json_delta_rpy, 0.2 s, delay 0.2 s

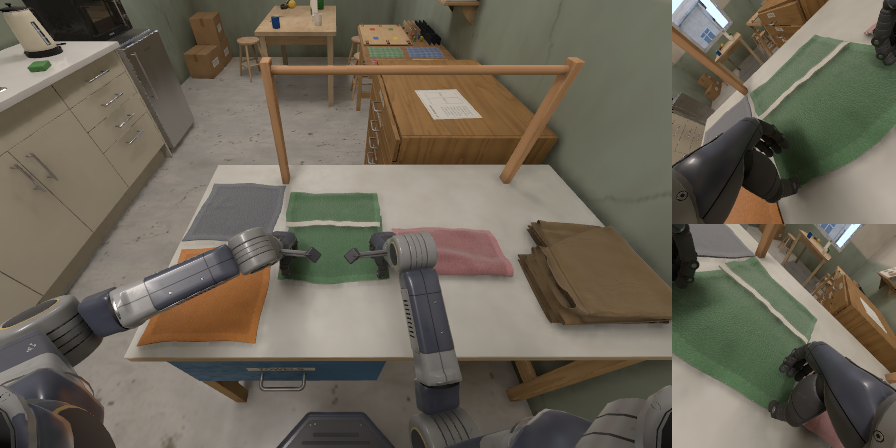R 499 -108 831, 0 0 -100, 100 10 0, 45, tips 15 17 124, 21 77 125, 4 77 125, -12 77 122, -27 79 109. L 500 122 831, 0 0 -100, -100 9 0, 45, tips 15 -17 124, 21 -77 126, 4 -77 125, -13 -78 122, -27 -79 109. Base. Head 0 48. Camera 112 1 1419, 67 0 -74, 0 -100 0

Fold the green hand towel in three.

{"right": {"position": {"x": 2.4, "y": -1.2, "z": -7.3}, "rotation": {"roll": -0.1, "pitch": 0.1, "yaw": -0.5}}, "left": {"position": {"x": 2.9, "y": 0.3, "z": -7.2}}}
